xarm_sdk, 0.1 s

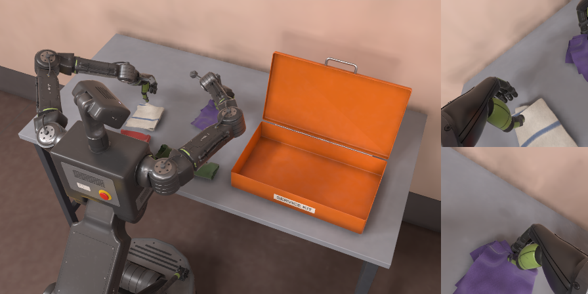R 649 -138 51, -9 7 -99, 96 -27 -10, 1, tips 14 36 125, 20 50 126, 4 52 126, -13 47 122, -28 49 109. L 546 146 100, 0 -5 -100, -100 -3 0, 42, tips 15 -18 124, 21 -76 126, 4 -75 125, -13 -76 121, -27 -78 109. Base. Camera -814 -825 1562, 61 29 -74, 40 -91 -2
right.set_servo_cartesian([648.8, -137.9, 51.0, -174.1, -2.4, 74.0])
right.set_gripper_position(5)
right.move_thumb(14.2, 35.6, 125.4)
right.move_index(19.8, 50.4, 125.6)
right.move_middle(3.9, 51.8, 125.8)
right.move_ring(-12.7, 46.8, 121.6)
right.move_little(-27.6, 49.2, 108.7)
left.set_servo_cartesian([546.2, 145.7, 100.1, 179.7, -2.7, -88.5])
left.set_gripper_position(372)
left.move_thumb(15.0, -18.4, 124.2)
left.move_index(21.2, -75.5, 125.6)
left.move_middle(4.1, -75.4, 125.1)
left.move_ring(-12.6, -76.0, 121.2)
left.move_little(-27.4, -77.8, 109.0)
base.move(0.0, 0.0, 0.0)

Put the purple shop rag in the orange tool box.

right.set_servo_cartesian([648.5, -137.9, 53.8, -174.0, -2.3, 74.0])
right.set_gripper_position(0)
right.move_thumb(17.0, 59.5, 116.5)
right.move_index(19.9, 37.6, 120.5)
right.move_middle(4.5, 44.7, 122.2)
right.move_ring(-12.6, 46.5, 121.4)
right.move_little(-27.6, 49.6, 109.2)
left.set_servo_cartesian([546.2, 145.7, 100.0, 179.7, -2.7, -88.5])
left.set_gripper_position(371)
left.move_thumb(15.1, -18.7, 124.2)
left.move_index(21.1, -75.6, 125.5)
left.move_ring(-12.6, -76.1, 121.2)
left.move_little(-27.4, -77.9, 109.0)
